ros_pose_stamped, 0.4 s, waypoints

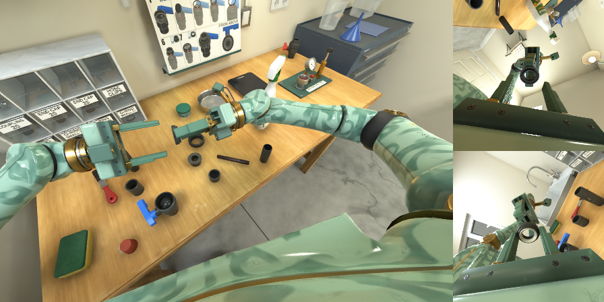R 403 4 245, -16 99 0, 57 9 -81, 44. L 397 54 250, 4 -100 -8, 65 -3 76, 59. Base. Head -17 54. Camera 129 -22 532, 56 -17 -81, -30 -96 0
right_pose: {position: {x: 0.4030, y: 0.0044, z: 0.2449}, orientation: {x: -0.653, y: -0.267, z: -0.163, w: 0.689}}
right_gripper: {position: 0.0436}
left_pose: {position: {x: 0.3968, y: 0.0544, z: 0.2503}, orientation: {x: 0.683, y: 0.269, z: -0.220, w: 0.642}}
left_gripper: {position: 0.0595}
base: {forward: 0.0000, left: 0.0000, turn_left: 0.000}
head: {pan: -0.301, tilt: 0.949}

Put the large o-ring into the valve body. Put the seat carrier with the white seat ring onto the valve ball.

right_pose: {position: {x: 0.4032, y: 0.0048, z: 0.2445}, orientation: {x: -0.652, y: -0.269, z: -0.163, w: 0.690}}
right_gripper: {position: 0.0416}
left_pose: {position: {x: 0.4021, y: 0.0289, z: 0.2453}, orientation: {x: 0.678, y: 0.270, z: -0.217, w: 0.649}}
